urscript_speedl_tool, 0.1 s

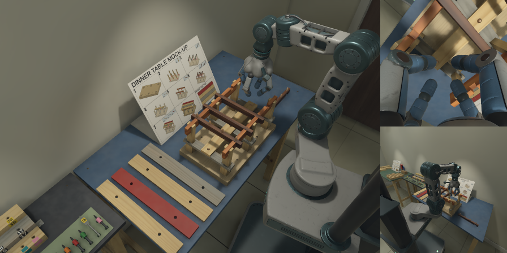R 242 830 895, -2 100 -2, -77 0 64, 39, tips 0 -29 157, 29 0 157, 0 29 157, -29 0 157. Base. Camera 1881, 0 76 65, 100 0 0

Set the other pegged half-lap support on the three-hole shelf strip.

speedl(in_tool([-0.201, 0.020, 0.069, 0.00, -0.03, 0.74]), a=5)
rq_move(193)
set_thumb([0.000, 0.000, 0.000])
set_index([0.000, 0.000, 0.000])
set_middle([0.000, 0.000, 0.000])
set_ring([0.000, 0.000, 0.000])
set_base([0.000, 0.000, 0.00])
